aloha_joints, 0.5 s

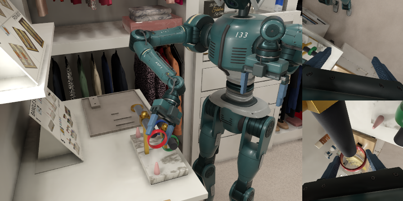R joints 93 14 -112 99 28 -55 33, 558 53 191, 75 31 -58, -65 27 -71, 69. L joints 116 71 -90 131 -66 103 -117, 308 267 338, 0 0 -100, 0 100 0, 110. Torso joints 511. Base. Camera 1034 617 710, -56 -69 -46, -77 64 -4
[2.033, 1.238, -1.564, 2.278, -1.160, 1.802, -2.051, 1.00, 1.624, 0.246, -1.963, 1.732, 0.494, -0.966, 0.582, 0.63, 0.511, 0.000, 0.000, 0.000]

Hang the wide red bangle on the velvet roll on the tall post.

[2.033, 1.237, -1.564, 2.279, -1.160, 1.802, -2.050, 1.00, 1.622, 0.283, -1.967, 1.768, 0.476, -0.968, 0.587, 0.54, 0.511, 0.000, 0.000, 0.000]
